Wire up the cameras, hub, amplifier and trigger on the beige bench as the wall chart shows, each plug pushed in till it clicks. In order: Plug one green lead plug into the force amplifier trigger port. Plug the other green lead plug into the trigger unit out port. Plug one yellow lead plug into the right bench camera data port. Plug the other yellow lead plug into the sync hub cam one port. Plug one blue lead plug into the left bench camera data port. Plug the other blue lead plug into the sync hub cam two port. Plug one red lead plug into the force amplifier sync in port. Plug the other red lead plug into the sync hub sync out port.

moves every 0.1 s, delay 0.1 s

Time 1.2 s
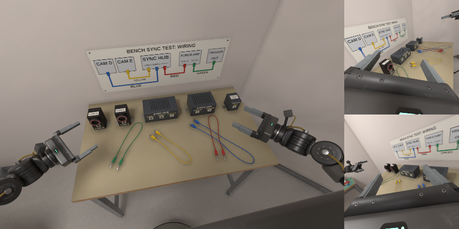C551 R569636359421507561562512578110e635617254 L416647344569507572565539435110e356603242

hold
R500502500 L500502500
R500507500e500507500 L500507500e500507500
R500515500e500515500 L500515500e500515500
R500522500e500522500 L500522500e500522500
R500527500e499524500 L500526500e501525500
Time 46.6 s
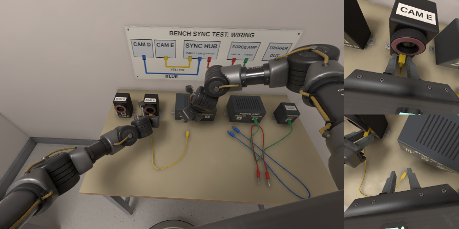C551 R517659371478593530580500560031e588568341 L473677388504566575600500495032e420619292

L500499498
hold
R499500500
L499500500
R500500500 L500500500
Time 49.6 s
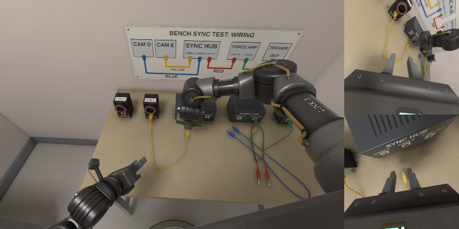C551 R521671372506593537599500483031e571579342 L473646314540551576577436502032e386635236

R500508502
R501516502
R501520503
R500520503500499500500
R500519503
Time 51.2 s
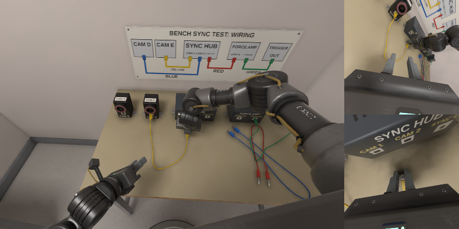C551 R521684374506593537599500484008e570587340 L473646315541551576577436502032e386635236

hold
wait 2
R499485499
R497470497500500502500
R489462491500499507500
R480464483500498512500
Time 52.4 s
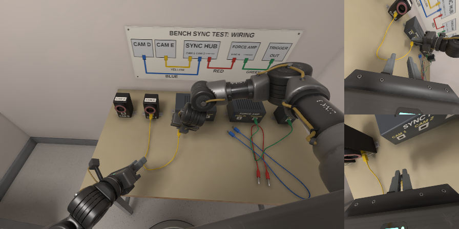C551 R506664361476589539595530490007e583581340 L473646315541551576577436502032e386634236

R469490474501496519500
R469491474501496520500
R469492474501496520500 L501500501
R469493474502496520500 L504505508
R470493475502496519500e511530482 L508511516
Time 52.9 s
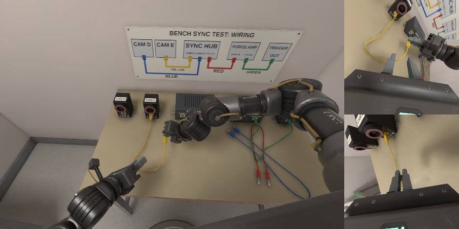C551 R490659348446575537580559497007e592593333 L473646315541551576577436502032e386635237

R473494478501497517500e507527483 L510513520
R478495482501497515500e504524485 L509512518
R487497489 L506508512
L503505505
R499500499500500501500 L501500501501500500500
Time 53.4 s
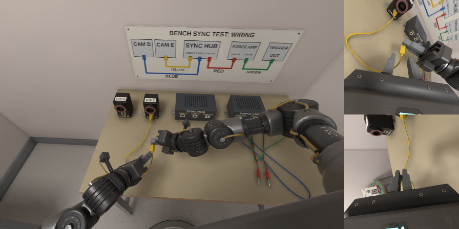C551 R480656340429560536565576501007e594602328 L477652323540551576577436502032e388635244

L501500500
hold
hold
hold
B500500495
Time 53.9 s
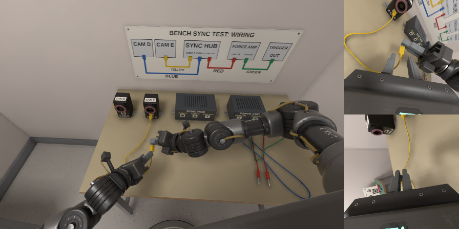C551 R480656339428560536564577501007e594602327 L477652323540550577577436501032e389635244

B500500482
R501500500 B500500463
B500500447
R503500500 L502500501 B500500439
B500500439
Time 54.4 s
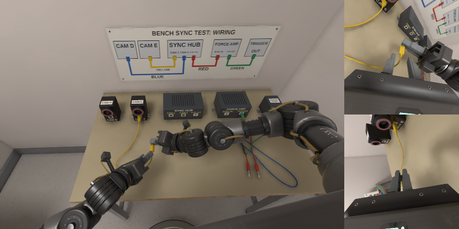C551 R480656339428560536564576501007e594602327 L477652323540550577577436501032e389635244

B500500446
B500500461
L499500499 B500500480
R498499500
L498500499
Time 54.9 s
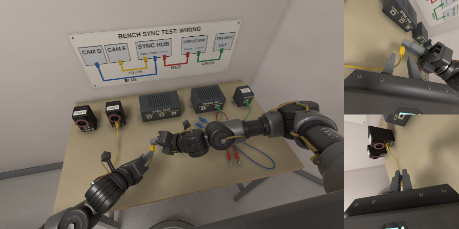C551 R480656339428560536564577501007e594602327 L477652323540550577577436501032e389635244

hold
hold
hold
L505505508
L508510516
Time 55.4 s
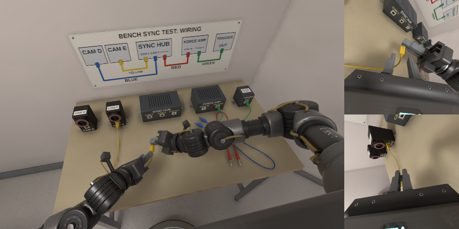C551 R480656340428560536564576501007e594602327 L478653324540550577577436501032e389635244

L511513520499500499500
L510512518
L507507512
L503504506
hold
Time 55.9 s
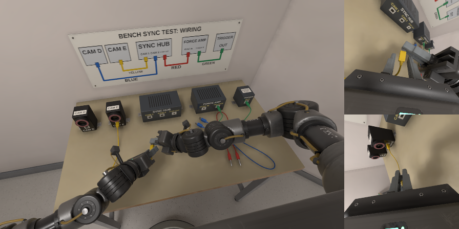C551 R480656339428560536564577501007e594602327 L482657331541550576576435502032e393635250

hold
hold
L500500500500500500468
hold
hold
hold
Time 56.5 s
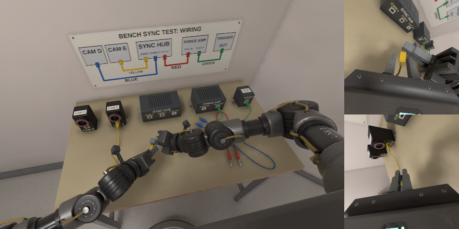C551 R480656339428560536564576501007e594602327 L482657332541550576576435502016e393635251

hold
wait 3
R500500500500500500519
hold
hold
hold
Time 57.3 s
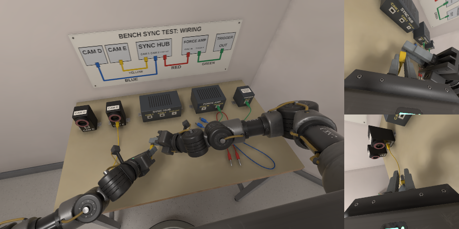C551 R480656340428560536564576501026e594602327 L482657332541550576576435502015e393635251

R507494498
R518485495
R530479495503498497500
R538479498507495494500
R539484503510493490503 L500501505500499503500
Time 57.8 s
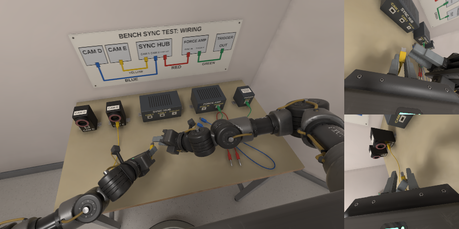C551 R488650338429561536566575504026e604596326 L482657332541550576576435502015e393635251

R535491506511492488500 L498504513499498508500
R530497509512491488500 L496506523499497512500
R529499510512491488500e517480498 L494509530498496515500
R530499510512491487503 L494510533498496517500
R529499510512491487500 L495511533498496518500
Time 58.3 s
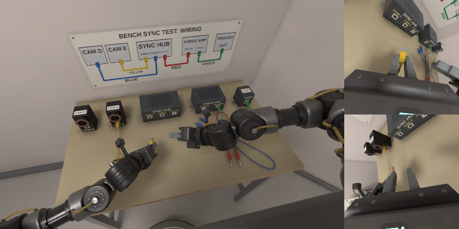C551 R505647342437566539577557528032e614585325 L480661341528558577586450506015e401635260

R529501510513491487500 L494513533498496518500
R529502510512491488500 L494514533498495518500
R530503510512491488500 L494516533498495518500
R529504510512491488500 L494516533498495518500
R529505510513491487500 L493518534498496517500
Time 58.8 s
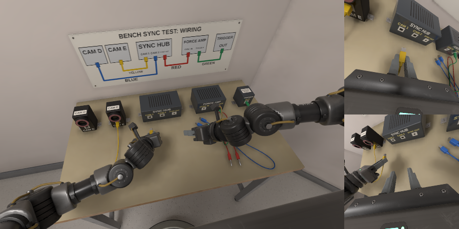C551 R520648347445570545580531551032e623580320 L477668359502565576597480515015e413630278

R529505510513491487500 L493517535498496515500
R528504509512492489500 L494516533498497511500
R524503508510493490500e514496488 L495512528499499506500
R517503506507495493500e509495493 L496509520500500503500
R507501503504498496500 L497505510
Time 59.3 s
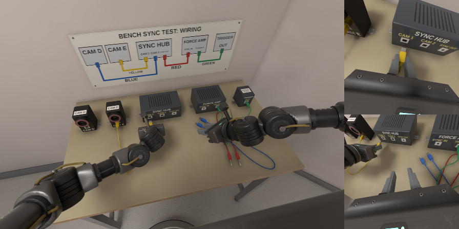C551 R534650351452571552575503566032e630578314 L474676375485566574598500520015e424627286

R502500501 L498502504
hold
hold
hold
hold
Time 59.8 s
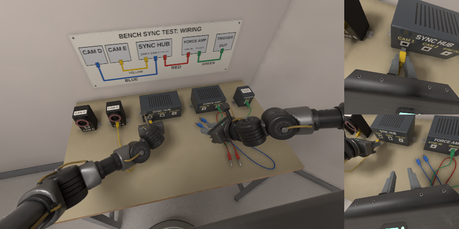C551 R535650352453571553575500566032e631578314 L474677377485565574598500520015e425627286

hold
L500500501
L500500503
L500500505
L499500506
L498499506
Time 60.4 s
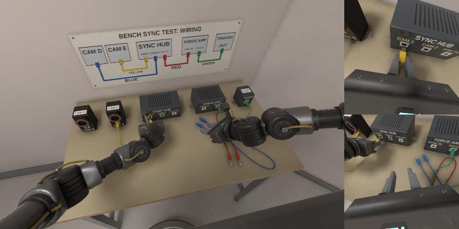C551 R535650352453571553575500566032e630578314 L473677378485566574598500520015e426626286

L498499506
L498500506
L499500506
L499500506
L499500507
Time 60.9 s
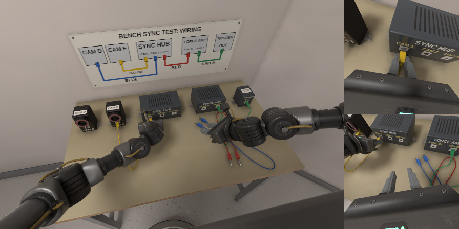C551 R535650352453571553575500566032e630578314 L473677381485566574598500520015e427626287

L498500508
L498500508
L498500509
L498500511
L497500513
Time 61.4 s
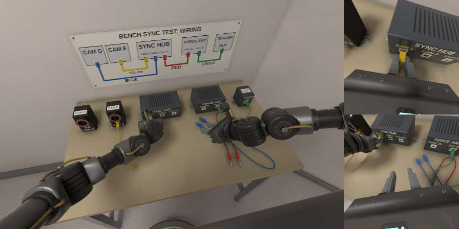C551 R535650352453571553575500566032e630578314 L473677384485566574598501520015e429625289

hold
hold
hold
L499500505
L499500501501500499517
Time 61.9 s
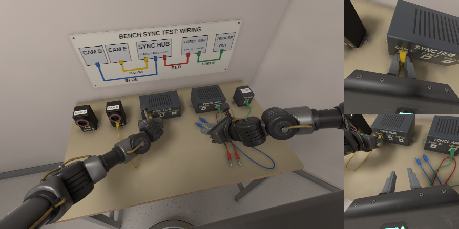C551 R535650352453571553575500566032e630578315 L472677384485566573598501520015e429625289

L500500500
hold
hold
hold
hold
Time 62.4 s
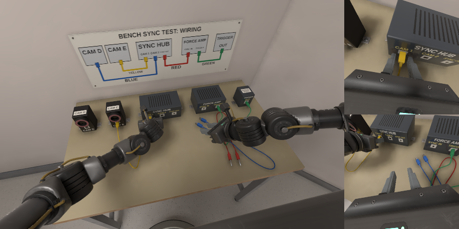C551 R535650352453571553575500566032e630578314 L472677384485566574598500520032e428625288

hold
R498507513496498497500 L502489489
R497515527493496493500 L503478475
R496521539490494490500 L500470463500501497500e469505488
R496526543489494488500 L493469458500502493500
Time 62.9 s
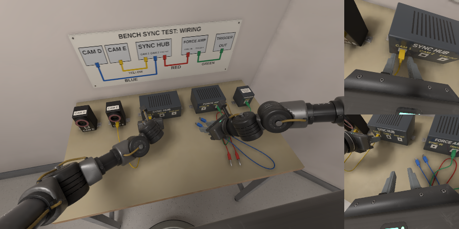C551 R534654359456576547572500569032e623576321 L473671377486566574598499520032e421626286

R496528545488494487500 L484470457500503487500
R497529542489495488500 L478472458500504484500
R498524534491496490500 L475476461500504483500
R499520526493496492500 L476479464501504484500e485529433
R499513517495497495500 L477481466501504485500e492523439
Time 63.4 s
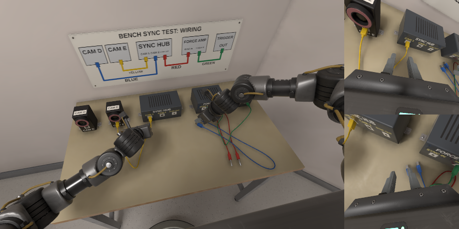C551 R533668379468591527565500576032e603575335 L465657356507567574596475514032e405637260

R500508509498499497500 L477483467501504486500e488512454
R500503504 L476486467500504486500e477501466
R500501502500500499500 L474488463500505484500e461490469
R500500501 L472488459500505482500e451483462
L473489458499505482500e450480457
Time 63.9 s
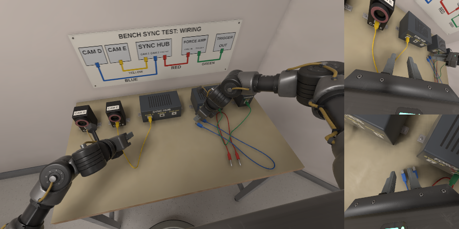C551 R532671383471593523564500577032e598576337 L452649339529561574587451506032e390637240

L476490463499505484500e459479458
L485493477500503490500e474485471
L494497490500502495500e489493486
Le498499497
hold
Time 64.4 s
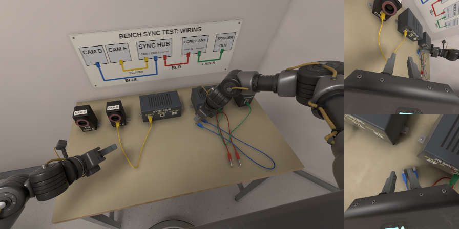C551 R533671383471593524564500577032e598576337 L444645327544554572576435502032e379631228

hold
R499507500500499500500
R498516501
R497521501500498500500
R497521502
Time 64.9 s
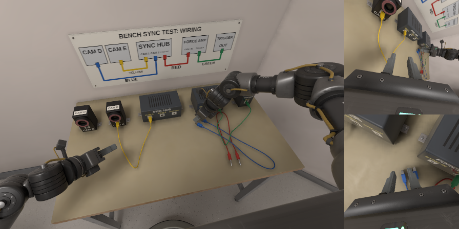C551 R532675384471593523563500578032e596579337 L444645327544554572576435502032e379631228

R497519502500498500500
R498516502
R498511501
R499506500
R500502500
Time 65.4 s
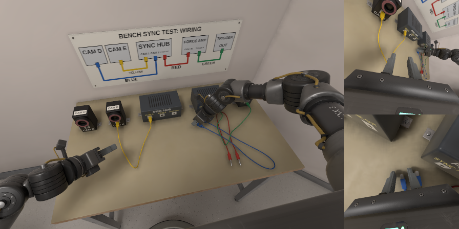C551 R531683384470593522561500579032e592584337 L444645327544554572576435502032e379631228

hold
hold
R500499500500499500468
hold
hold
